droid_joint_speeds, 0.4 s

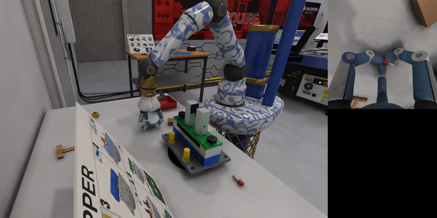R joints 2 35 -12 100 10 46 -92, 528 -97 3, 0 0 -100, 29 96 0, 6, tips 0 -6 132, 12 6 132, -12 6 132. Torso joints 487. Base. Camera 899 411 394, -60 -67 -44, -75 66 2

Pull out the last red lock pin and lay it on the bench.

[0.00, 0.00, 0.00, 0.00, 0.00, 0.00, 0.00, 0.93, 0.000, -0.010, 0.002, 0.011, 0.004, 0.005, -0.012, 0.004, 0.005, 0.000, 0.000, 0.000, 0.000]
